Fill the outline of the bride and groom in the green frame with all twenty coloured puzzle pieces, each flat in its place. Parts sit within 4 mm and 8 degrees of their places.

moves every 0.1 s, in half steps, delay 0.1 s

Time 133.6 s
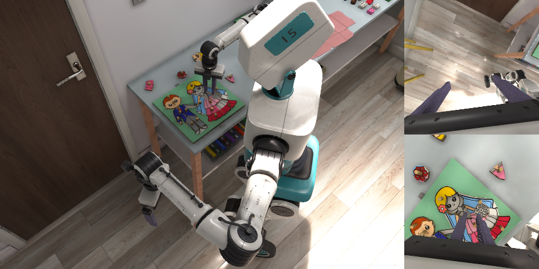C556 R500809529500600499596500471027e563735568 L458757359500600500529500596128e515695310

R474500618502496500500e528484506
R476502618502496500500
R476500618502496500500
R476500620502496500500
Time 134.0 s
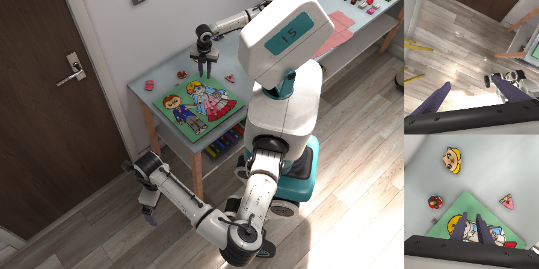C556 R495809551500600499596499473027e567732569 L458757359500600500529500596128e515695310

R474500620502496502500
R474500616502496502500
R476500614502494500500
R478500600
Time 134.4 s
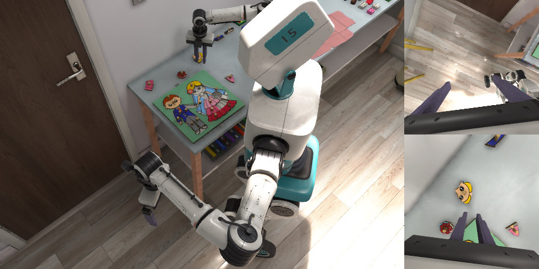C556 R490809577500600499597500476027e565733568 L458757359500600500529500596128e515695310

R481502580
R487506550502498502500
R494508524
R496510508
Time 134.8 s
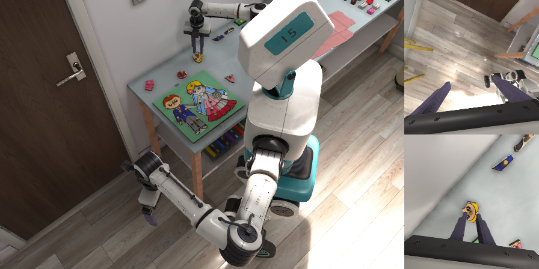C556 R487810593500600499597500477027e557734567 L458757359500600500529500596128e515695310

R496508500
hold
R500502498
hold
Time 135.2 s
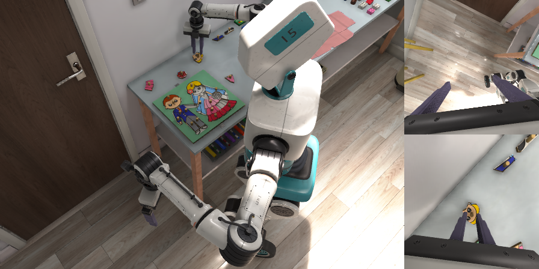C556 R486812593500600500597500478027e556734566 L458757359500600500529500596128e515695310

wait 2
R502504500
R502512500
R500522498
R500528498
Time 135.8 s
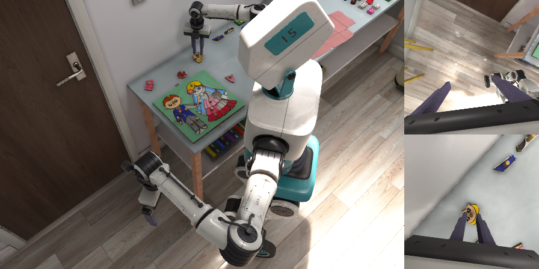C556 R487813593500600500597500478027e556735566 L458757359500600500529500596128e515695310

R500524500
R500514500500500500473
R500506500
hold
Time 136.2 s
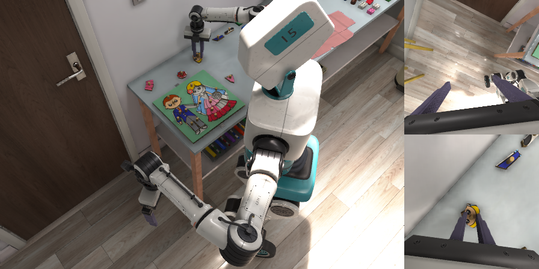C556 R487818592500600500597500478027e556737566 L458757359500600500529500596128e515695310

hold
hold
hold
R500498500
R500492500
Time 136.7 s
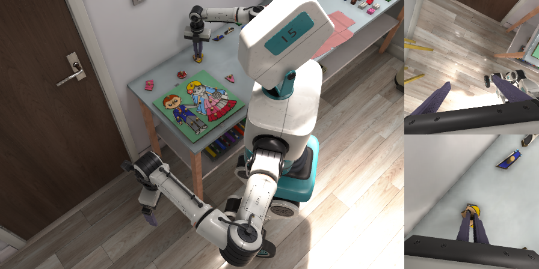C556 R487818592500600500597500478010e556737566 L458757359500600500529500596128e515695310

R498482500
R498466502
R500452500
R502456490500502498500
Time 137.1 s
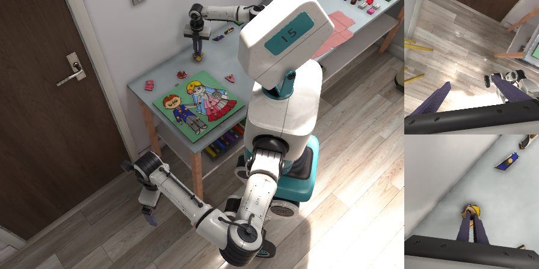C556 R486812593500600500597500478010e557734567 L458757359500600500529500596128e515695310

R500468478500506498500
R501484452500516500500
R501494422500524500500e522490506
R504500396500530500500
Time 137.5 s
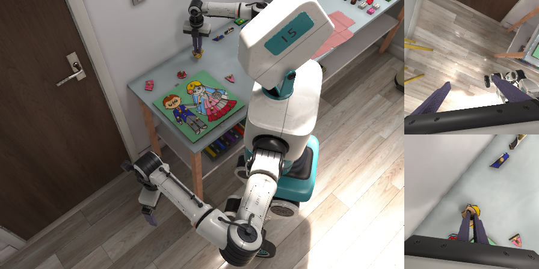C556 R487807585500600500595500469010e560732568 L458757359500600500529500596128e515695310

R502500384498536500500
R502502378498538500500
R502500376498538500500
R502500378498538500500
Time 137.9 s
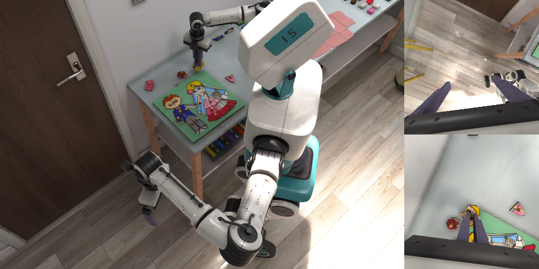C556 R487807559500600501584501446010e561733568 L458757359500600500529500596128e515695310

R502502384498536498500
R502504402498530498500
R501508426498524500500
R501520458498514500500e486504496
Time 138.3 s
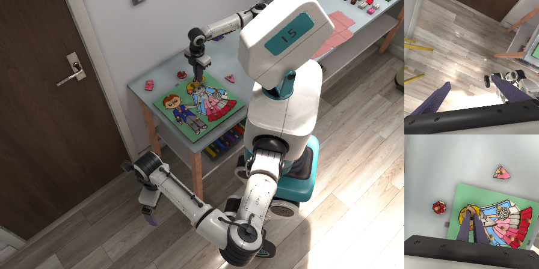C556 R487807538500600501570500429010e556734567 L458757359500600500529500596128e515695310

R500530482
R500526496
R500516500
R500506500
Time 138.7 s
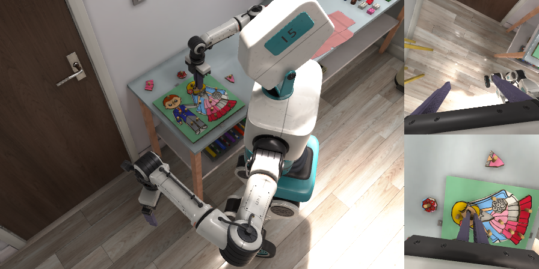C556 R488812532501600500565500424010e554736566 L458757359500600500529500596128e515695310

R500502500
hold
hold
hold
R498502502500500502500
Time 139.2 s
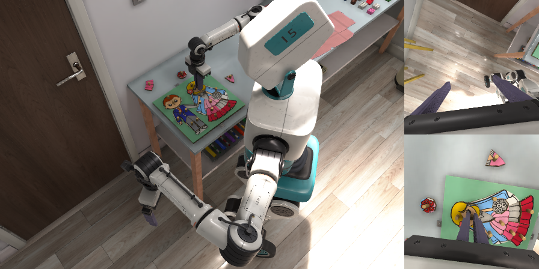C556 R488813532500600500565500424010e554736566 L458757359500600500529500596128e515695310

hold
R500506500
R500510500
R500512500
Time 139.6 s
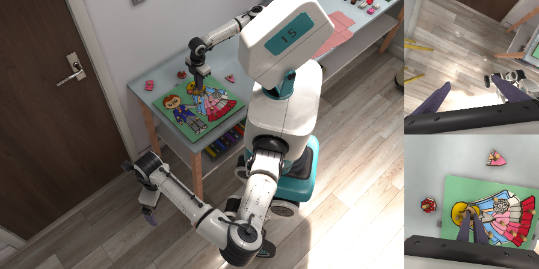C556 R487814533499600500565500424010e555737566 L458757359500600500529500596128e515695310

R500512498
R500510498
R500506500
hold
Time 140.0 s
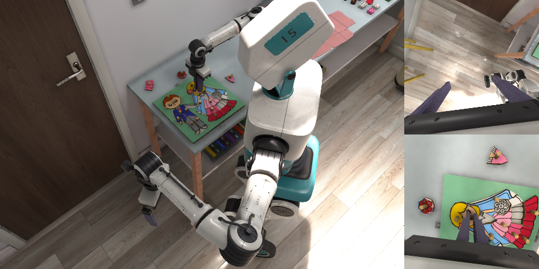C556 R487816532500600500565500424010e554737566 L458757359500600500529500596128e515695310

hold
R500502500500502500517
hold
hold
hold
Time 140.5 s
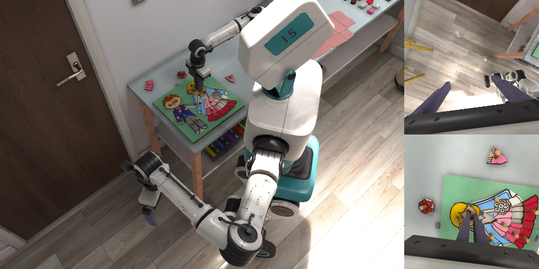C556 R487816532500600500565500424027e554737565 L458757359500600500529500596128e515695310

hold
R500500500
R500496500
R500490500
R500480500
R500468500
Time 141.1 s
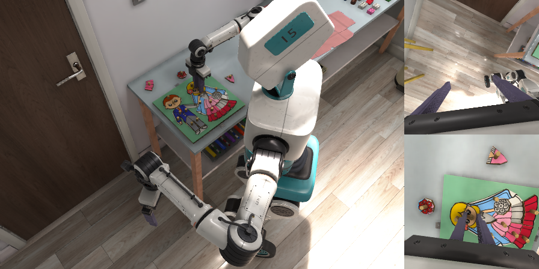C556 R487815532500600500565500424027e554737566 L458757359500600500529500596128e515695310

R502468510500496500500
R508480528500492500500
R517492554502486498500
R525498586504478496500
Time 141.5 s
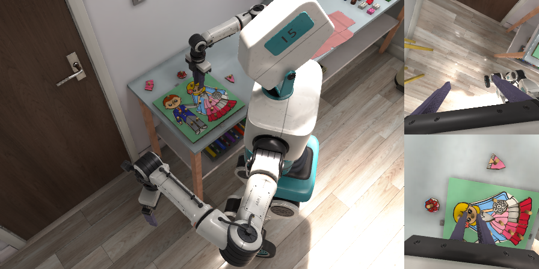C556 R489809537500600500568500427027e558734567 L458757359500600500529500596128e515695310

R528500608504472496500
R532500619504468496500
R534500623506466496500
R534500625508466496500
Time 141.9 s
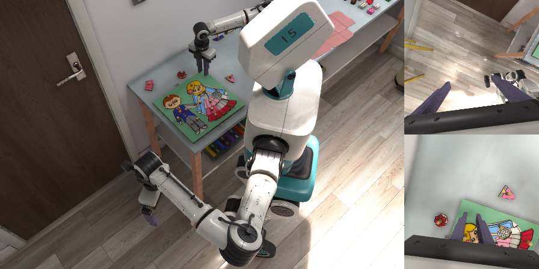C556 R495809560502600503582500443027e569732569 L458757359500600500529500596128e515695310

R534500625508466496500
R534498625506466496500
R536498625508466498500
R534500623508466498500e512490502
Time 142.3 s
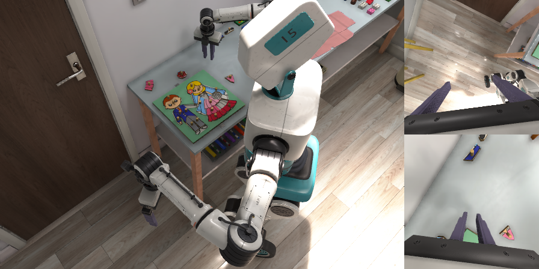C556 R502809584503600508593500463027e573731569 L458757359500600500529500596128e515695310

R534500623508466498500
R532498625508466500500
R532500617508468498500
R528500602508472498500
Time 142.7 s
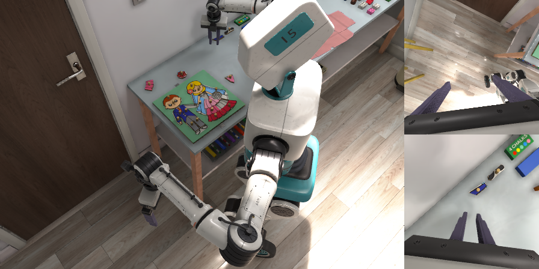C556 R509809611501599513599500487027e575730570 L458757359500600500529500596128e515695310

R519502576506478500500
R511506544504486500500
R502510520
R500510508502498500500
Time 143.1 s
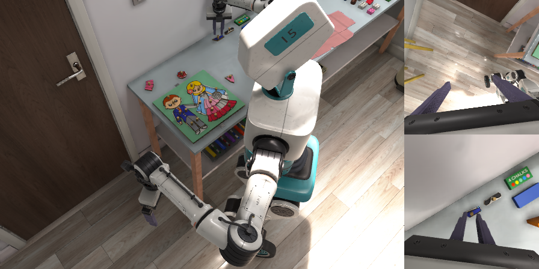C556 R514809628500599516600500503027e571731569 L458757359500600500529500596128e515695310

R500508500
hold
hold
hold
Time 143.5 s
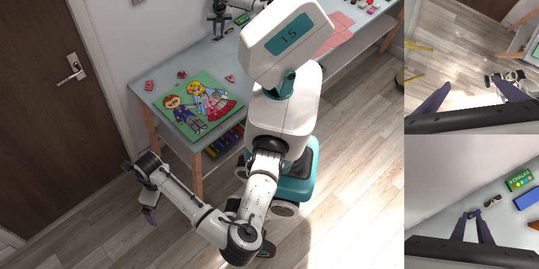C556 R515811629499599517600500504027e571732569 L458757359500600500529500596128e515695310

R498504498
R498512498
R498522498
R500528498
R500524498
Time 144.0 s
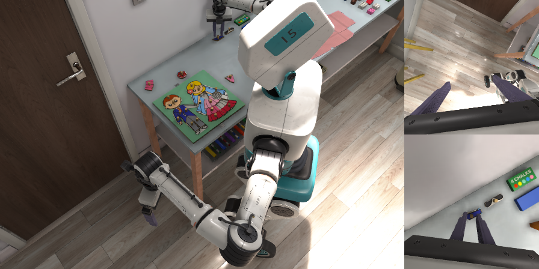C556 R514814629499599517600500504027e570733569 L458757359500600500529500596128e515695310

R500514500500500500473
R500506502
hold
R500500500
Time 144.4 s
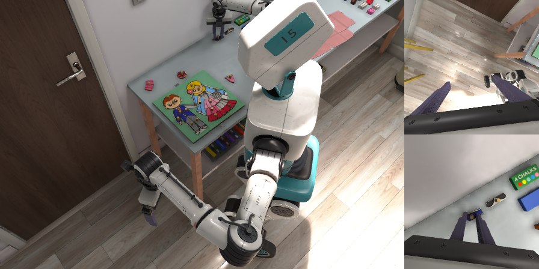C556 R514817629499599517600500504011e570734569 L458757359500600500529500596128e515695310

hold
hold
hold
R500492500
R500482500
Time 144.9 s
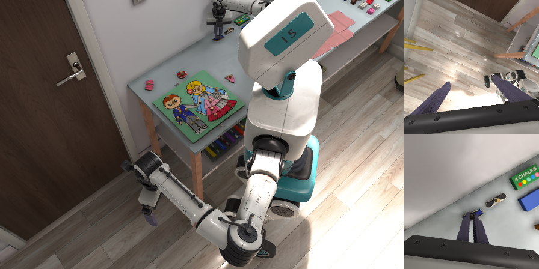C556 R514817629499599517600500504010e570734569 L458757359500600500529500596128e515695310

R500466500
R500452498
R498456492
R494468480500502500500
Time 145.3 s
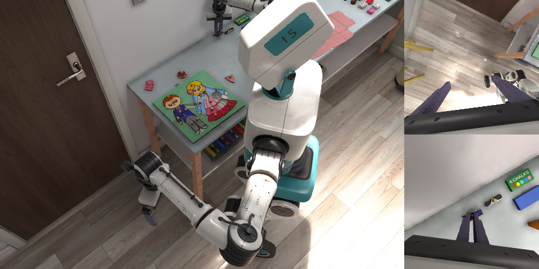C556 R514809628499598517600500504010e572732569 L458757359500600500529500596128e515695310

R485484454500506500500
R475494426500510500500
R470500401500514500500
R466500387498514500500
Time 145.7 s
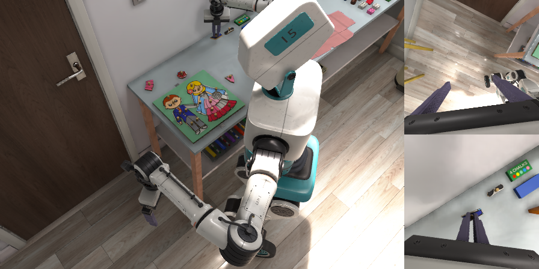C556 R509806613500598518600500497010e577730570 L458757359500600500529500596128e515695310

R464500383498516500500
R462502383498516500500e484498500
R462502381498516500500e472498500
R464500383498516500500
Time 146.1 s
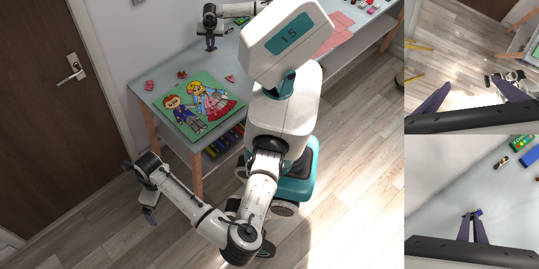C556 R502806591502598518599500487010e576730570 L458757359500600500529500596128e515694310

R464502383498516500500
R462500383498516500500
R464500381498516500500
R464500381498516500500
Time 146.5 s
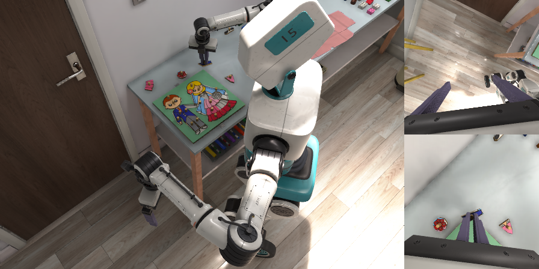C556 R493806562504598517597500474010e563732568 L458757359500600500529500596128e515694310

R464502383498516500500e424508481
R464500383500516500500
R464500383500514500500
R464500385498514500500
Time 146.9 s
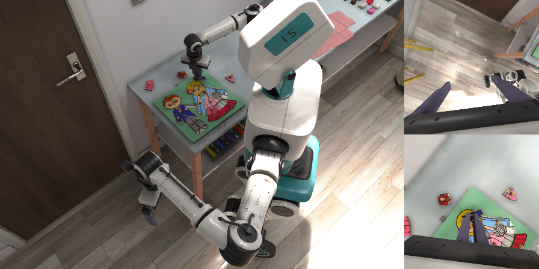C556 R485806536506598517593500463010e546734563 L458757359500600500529500596128e515695310

R464502385498516500500
R464500389500516500500
R472502407500512500500
R479508432498510502500
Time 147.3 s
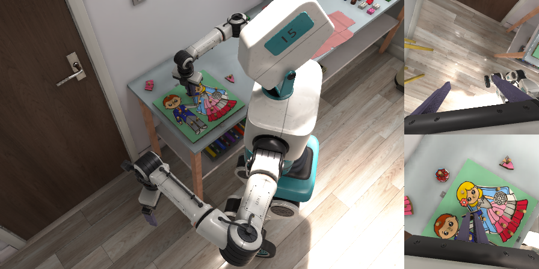C556 R479806515509598516589500454010e532737555 L458757359500600500529500596128e515695310

R489520462
R494528484
R498526496500500500500
R498518500
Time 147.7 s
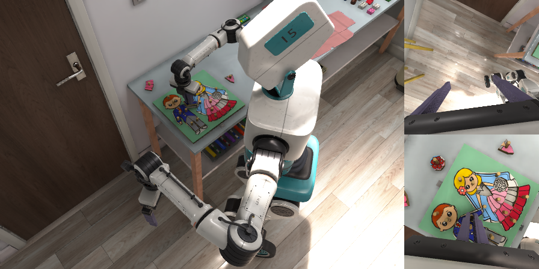C556 R476811508509598515587500451010e525740549 L458757359500600500529500596128e515695310

hold
hold
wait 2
R500502500
hold
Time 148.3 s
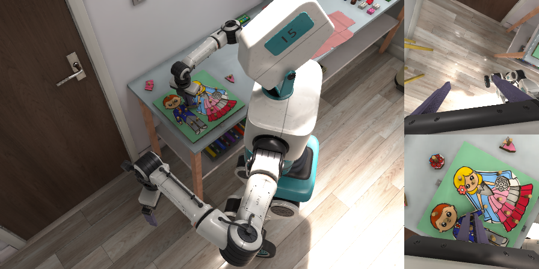C556 R476812508508598515587500451010e526741549 L458757359500600500529500596128e515695310

hold
hold
R500500498
R500502496
R502506498
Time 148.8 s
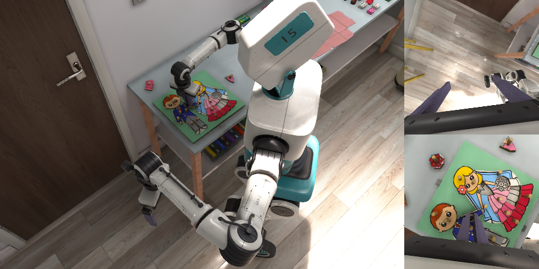C556 R476813507508598515587500451010e525741548 L458757359500600500529500596128e515695310

R502510500
R500512500
R498510500
R498508500
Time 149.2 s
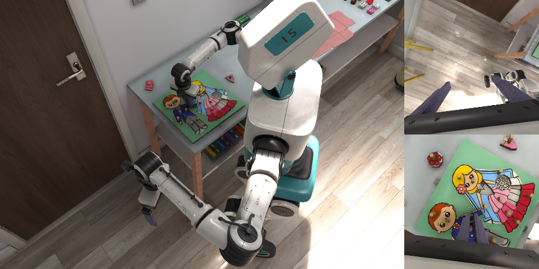C556 R476815507509598515587500451010e525742548 L458757359500600500529500596128e515695310

R500506500
R500504500
hold
hold
R500502500500500500517
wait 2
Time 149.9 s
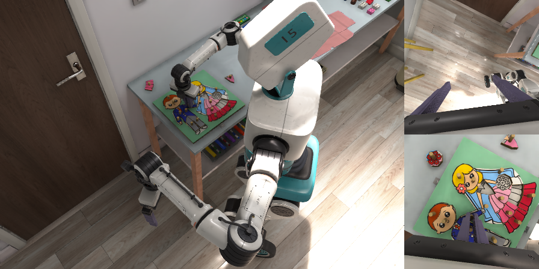C556 R476815507508598515587500451010e525742548 L458757359500600500529500596128e515695310

hold
hold
hold
R500496502
R500492502
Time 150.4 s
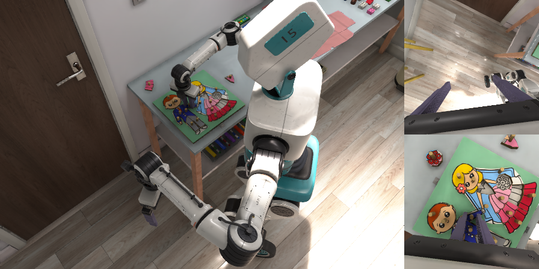C556 R476816507508598515587500451027e525742548 L458757359500600500529500596128e515695310

R500482500
R500470500
R494468504500496500500
R486478510500492498500
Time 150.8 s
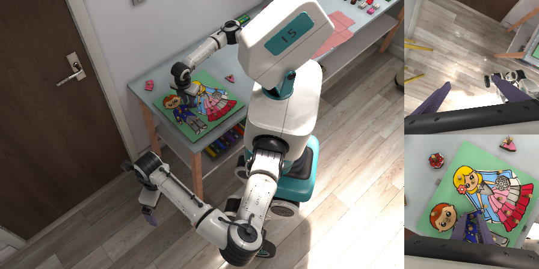C556 R476812508508598515587500451027e525741548 L458757359500600500529500596128e515695310

R466490523502482498500
R439496543506468498500
R419500559508458498500
R407500564508452498500
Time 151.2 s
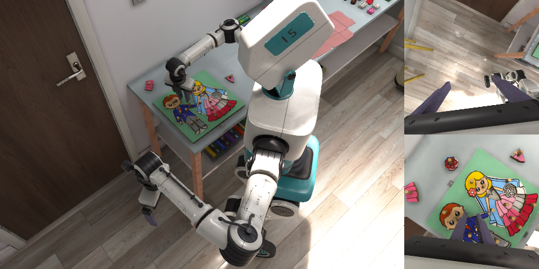C556 R469809513507598518593500464027e523738547 L458757359500600500529500596128e515695310

R403500568510448500500
R401498570510446500500
R401498572510446502500
R399498572512446504500
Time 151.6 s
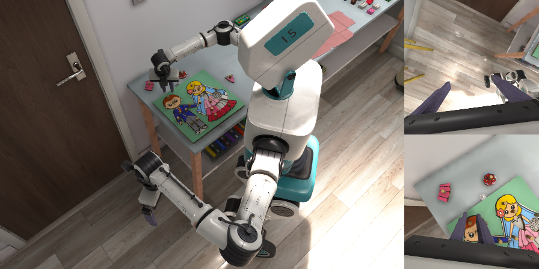C556 R445809529500596526600499506027e515735538 L458757359500600500529500596128e515695310

R407498566510450504500
R421500555508458504500
R443502541506470504500
R468508523504482504500
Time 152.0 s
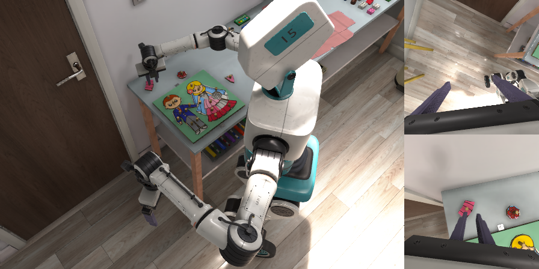C556 R427808543488595530592499539027e509734529 L458757359500600500529500596128e515695310

R484512510
R494510502502498502500
R498506500
hold
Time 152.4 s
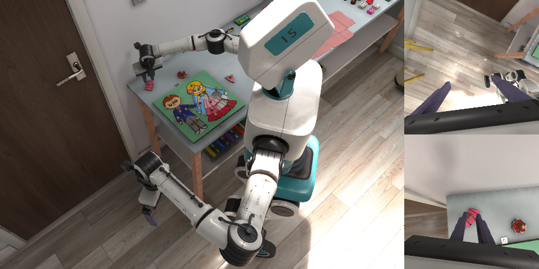C556 R424810544485594530590500544027e508736528 L458757359500600500529500596128e515695310

hold
hold
R500504498
R500512498
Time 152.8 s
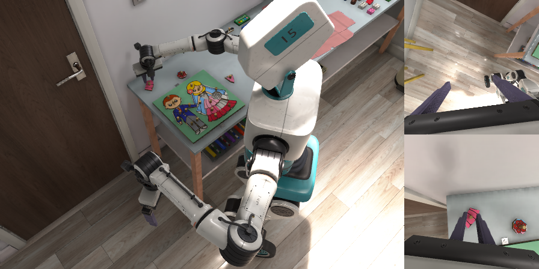C556 R424810545485594531590500544027e508736528 L458757359500600500529500596128e515695310

R500522500
R500528500
R500526500
R500516500500498500473
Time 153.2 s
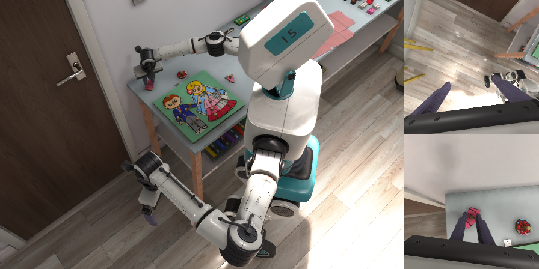C556 R424815544485594531590500544027e508738527 L458757359500600500529500596128e515695310

R500506500
hold
hold
hold
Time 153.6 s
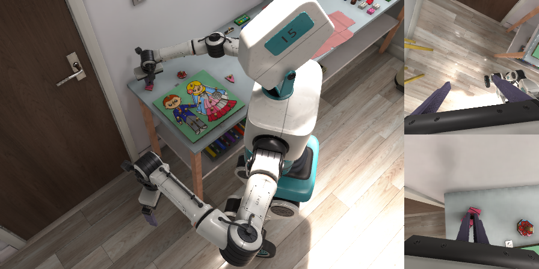C556 R424817544485594531590500544010e508739526 L458757359500600500529500596128e515695310

R500494500
R500484500
R500464500
R502452500
R508454496500502500500
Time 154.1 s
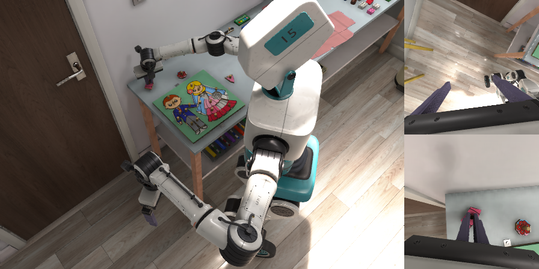C556 R424811544485594531590500544010e509735529 L458757359500600500529500596128e515695310

R518468494500504500500
R542484485500508500500
R570494475500514500500
R595498466500518498500
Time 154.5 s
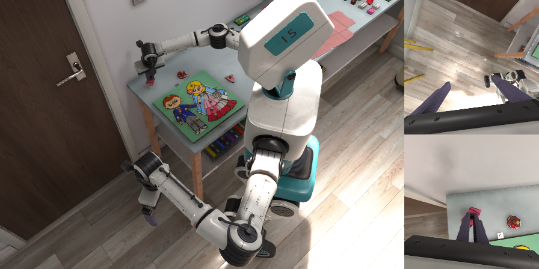C556 R429806543485594531591501541010e512733535 L458757359500600500529500596128e515695310

R607500462498522498500
R613502458498524498500
R617504458498524498500
R617502458498524496500
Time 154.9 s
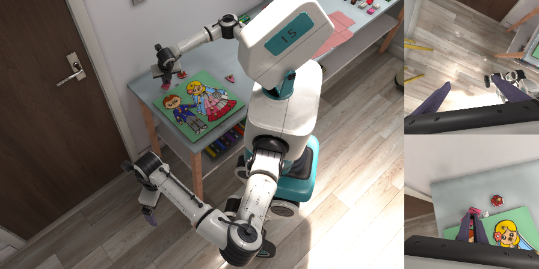C556 R454805533490594533597501525010e526732550 L458757359500600500529500596128e515695310

R617502458498524496500
R615502458500522498500
R615502458500522498500
R615502458500524496500
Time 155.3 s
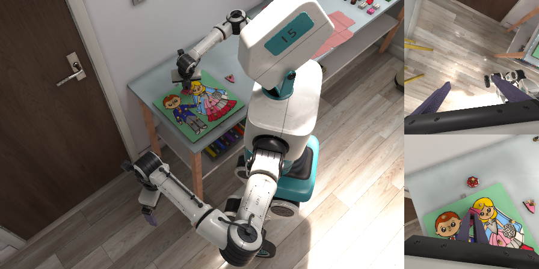C556 R479805524496594534600501509010e534734556 L458757359500600500529500596128e515695310

R615500458500524498500
R613500458498522498500e514494508
R609502460498522498500e506480506
R589506466500520498500e496478502
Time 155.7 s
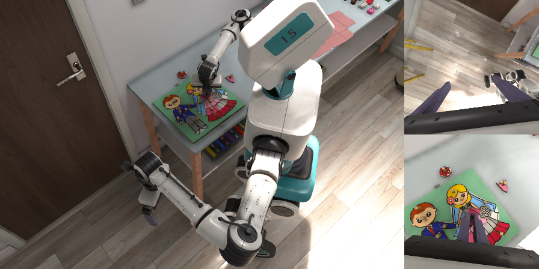C556 R503805515501594534600501493010e537733559 L458757359500600500529500596128e515695310

R566510475500514496500e492490496
R538520485498508496500e496506496
R516530492498504498500e498516496
R504526498e498512496
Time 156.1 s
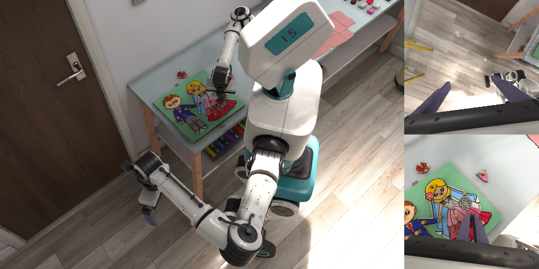C556 R516809511506594534599500484010e536733558 L458757359500600500529500596128e515695310

R500516500
R500508500
hold
hold
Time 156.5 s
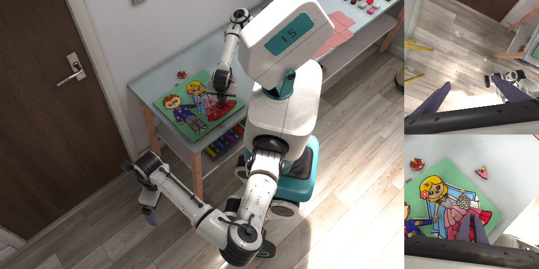C556 R516812511506594533599500483010e536734558 L458757359500600500529500596128e515695310

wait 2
R498502500
hold
R500506500
R500510500
